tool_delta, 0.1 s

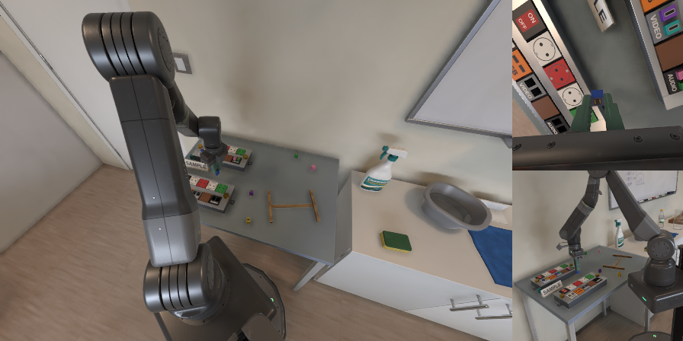R -176 639 544, -6 100 -3, 62 7 78, 16. Base. Head -43 50. Camera 737, 0 76 64, 100 0 0

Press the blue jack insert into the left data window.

R528459503502501491492 B500500500
